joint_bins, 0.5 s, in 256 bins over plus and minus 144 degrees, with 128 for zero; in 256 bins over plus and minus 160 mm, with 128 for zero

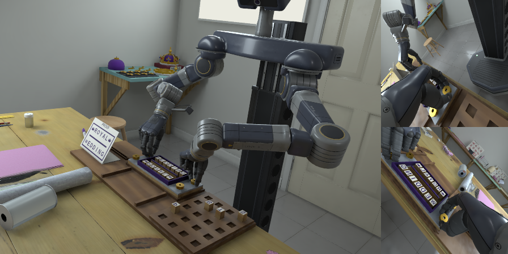R joints 71 57 -107 127 27 -67 44, 400 -139 51, 6 2 -100, 94 33 6, 16, tips 13 32 123, 24 60 124, 6 67 125, -10 43 56, -22 42 51. L joints 45 71 -92 87 112 -78 -82, 405 104 51, -3 -6 -100, 48 87 -6, 17, tips 17 -32 124, 23 -64 125, 6 -63 126, -10 -43 56, -22 -42 51. Torso joints 487. Base. Camera 1062 742 530, -66 -69 -32, -74 66 10

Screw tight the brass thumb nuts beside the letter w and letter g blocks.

126 125 128 129 122 122 135 3 128 128 128 128 128 128 128 128 128 128 128 128 128 128 128 125 128 129 125 129 124 123 3 127 128 128 128 129 128 129 127 128 128 128 128 128 128 128 128 128 128 128
